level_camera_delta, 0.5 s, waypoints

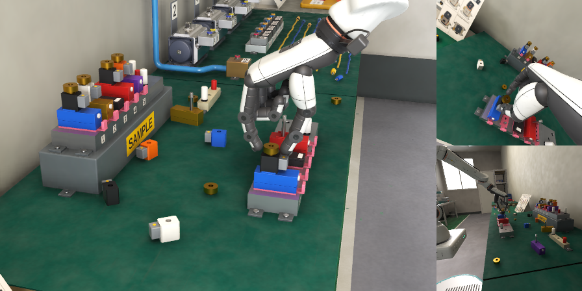R 100 398 890, -2 100 0, -97 -2 25, 14, tips 21 42 176, 23 93 178, 9 63 98, -14 59 88, -31 58 80. Base. Camera 517, 1 41 91, 100 -2 0

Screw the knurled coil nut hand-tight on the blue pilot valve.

R500500500500500500486t488516500i513484499m500500499r500500500l500500500 B500500500
